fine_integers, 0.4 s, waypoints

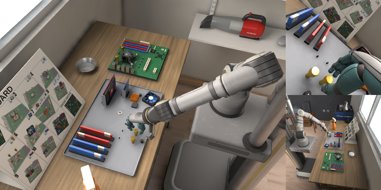R 383 244 42, 0 0 -100, 97 -25 0, 26, tips 12 20 105, 17 59 106, 3 59 105. Base. Camera 207 797 926, 18 -63 -76, -95 -31 3
38258,24426,4215,-24855,-19189,21,2627,1225,1990,10459,1743,5886,10572,278,5869,10474,0,0,0

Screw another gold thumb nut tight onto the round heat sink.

38258,24426,3815,-24852,-19183,5,2639,1223,1983,10463,1746,5879,10574,281,5876,10470,-2,7,2
